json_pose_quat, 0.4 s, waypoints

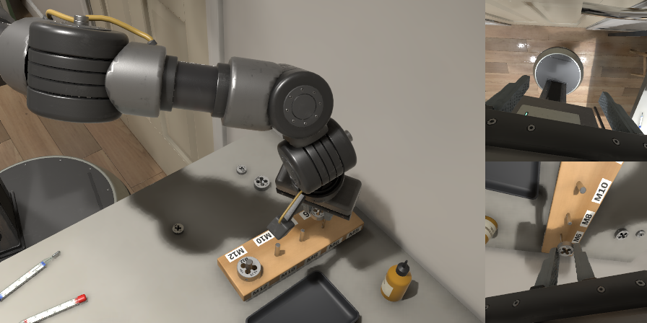R 491 -686 94, 27 21 -94, -62 79 0, 23. L 316 -14 334, 0 0 -100, 0 -100 0, 110. Camera 180 -1054 730, 29 60 -75, 90 -43 0
{"right": {"position": [0.491, -0.686, 0.094], "rotation": [0.165, -0.321, 0.931, 0.055], "gripper": 0.023}, "left": {"position": [0.316, -0.014, 0.334], "rotation": [0.000, -1.000, 0.000, 0.000], "gripper": 0.110}}

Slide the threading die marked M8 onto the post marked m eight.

{"right": {"position": [0.465, -0.688, 0.082], "rotation": [0.163, -0.321, 0.931, 0.057], "gripper": 0.000}}
